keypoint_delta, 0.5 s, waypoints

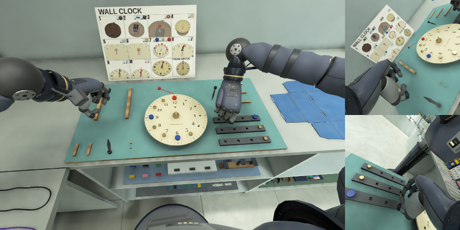R 195 458 330, 0 100 0, -18 0 -98, 1, tips 17 34 106, 18 57 108, 7 43 65, -10 41 58, -21 41 52. L -220 378 305, 0 100 0, -36 0 -93, 11, tips 17 -29 107, 18 -65 108, 7 -44 74, -10 -41 66, -21 -39 60. Camera 517, 0 80 60, 100 0 0

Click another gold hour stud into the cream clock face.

R405499470499500495501500504t501510494i502489494m500501499r500501498l500501499 L500500500499500496502500505t501500500i500500500m500500500r500500500l500500500
